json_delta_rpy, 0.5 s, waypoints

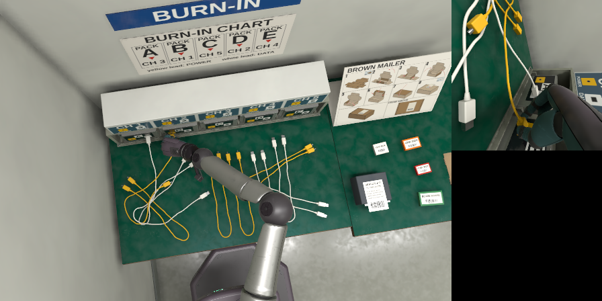R 726 180 63, 66 0 -76, 1 100 0, 4, tips 15 32 125, 17 57 126, 7 45 63, -10 43 56, -22 42 51. Base. Camera 363 34 1581, 18 -4 -98, -17 -99 0

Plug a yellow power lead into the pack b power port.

{"arm": {"position": {"x": 8.6, "y": -3.0, "z": 0.9}, "rotation": {"roll": 0.0, "pitch": -0.2, "yaw": -0.2}, "grip": 0.00, "thumb": {"thumb_x": 4.0, "thumb_y": 34.6, "thumb_z": -15.5}, "index": {"index_x": 6.2, "index_y": -34.9, "index_z": -18.5}, "middle": {"middle_x": -0.1, "middle_y": 0.0, "middle_z": -0.2}, "ring": {"ring_x": -0.7, "ring_y": -0.3, "ring_z": 0.0}, "little": {"little_x": 0.3, "little_y": 0.0, "little_z": -0.1}}, "base": {"forward": 0.2, "left": -0.1, "turn_left": 0.0}}
